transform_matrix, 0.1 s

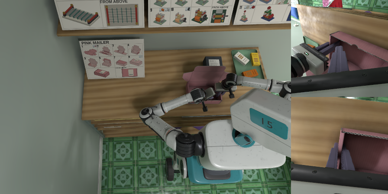R 440 -106 826, 0 -4 -100, 3 100 -4, 10. L 394 -18 917, 23 -58 -78, -24 75 -62, 0. Base. Camera -82 432 2203, 36 -1 -93, -3 -100 0
right matrix: -0.999 0.032 0.001 0.440 0.032 0.999 -0.041 -0.106 -0.002 -0.040 -0.999 0.826; gripper: 0.010
left matrix: -0.942 -0.241 0.233 0.394 -0.333 0.746 -0.577 -0.018 -0.035 -0.621 -0.783 0.917; gripper: 0.000
base: 0.000 0.000 0.000

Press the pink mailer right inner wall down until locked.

right matrix: -0.999 0.042 -0.001 0.439 0.042 0.995 -0.086 -0.108 -0.002 -0.086 -0.996 0.822; gripper: 0.006
left matrix: -0.918 -0.269 0.293 0.385 -0.397 0.640 -0.657 -0.046 -0.011 -0.720 -0.694 0.916
